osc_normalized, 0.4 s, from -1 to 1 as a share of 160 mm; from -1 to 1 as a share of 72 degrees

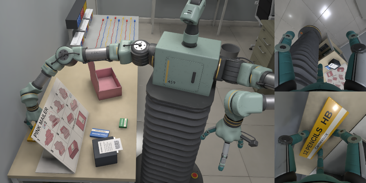R 291 -720 15, 0 0 -100, -25 97 0, 72, tips 0 -42 146, 40 23 147, -38 22 147. L 380 213 332, 0 0 -100, 100 5 0, 142, tips 0 82 146, 71 -41 147, -71 -41 147. Base. Camera 1061 75 1105, -74 -22 -64, -31 95 3

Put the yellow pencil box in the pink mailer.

[0.000, 0.000, 0.000, 0.000, 0.000, 0.000, 0.25, 0.000, 0.043, -0.005, -0.042, -0.032, -0.007, 0.048, -0.033, -0.012, 0.001, -0.002, 0.000, 0.000, 0.000, 0.000, -1.00, 0.000, 0.000, 0.000, 0.000, 0.000, 0.000, 0.000, 0.000, 0.000, 0.000, 0.000, 0.000]
